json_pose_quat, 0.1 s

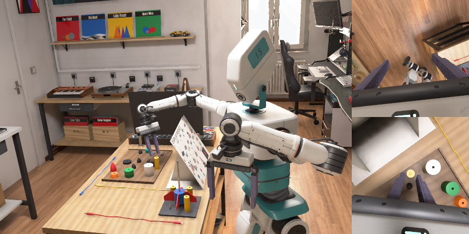R 434 -482 104, -12 32 -94, 95 32 -1, 34. L 365 393 283, 0 -1 -100, 70 -71 0, 128. Base. Camera 780 1282 890, -25 -92 -31, -96 29 -7
{"right": {"position": [0.434, -0.482, 0.104], "rotation": [0.143, -0.573, -0.801, -0.096], "gripper": 0.034}, "left": {"position": [0.365, 0.393, 0.283], "rotation": [0.002, 0.926, 0.378, -0.002], "gripper": 0.128}, "base": [0.000, 0.000, 0.000]}

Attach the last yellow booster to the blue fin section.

{"right": {"position": [0.433, -0.481, 0.102]}}
